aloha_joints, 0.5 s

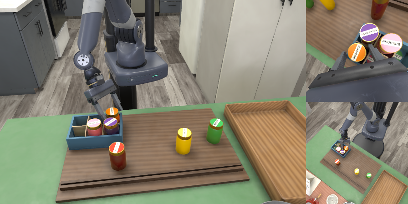R joints 45 40 109 60 37 55, 420 -195 99, 48 26 -84, 48 -88 -1, 70. Torso joints 496. Base. Camera 1136 -314 662, -75 31 -58, 38 93 0
[0.787, 0.695, 1.905, 1.047, 0.651, 0.968, 0.64, 0.496, 0.000, 0.000, 0.000]

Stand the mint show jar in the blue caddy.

[0.780, 0.625, 1.908, 0.979, 0.679, 1.054, 0.64, 0.496, 0.000, 0.000, 0.000]
